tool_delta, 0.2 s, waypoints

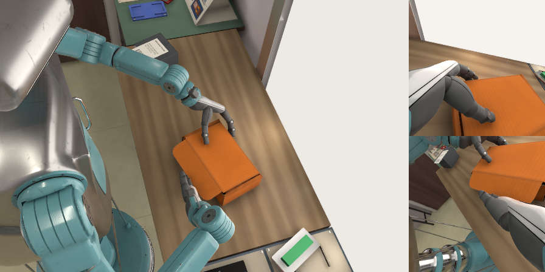R -52 1003 432, -89 41 17, 39 53 75, 30, tips 55 104 74, 28 147 93, 5 151 106. L 111 1013 640, 25 59 -77, -82 -30 -49, 83, tips 15 3 124, 21 -96 125, 4 -96 126. Base. Camera 1883, 5 84 53, 100 -6 0

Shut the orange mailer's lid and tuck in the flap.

R521494506508494495501t500500500i500500500m500503496 L499501503503500504498t499500500i499499501m500504500 B500500500
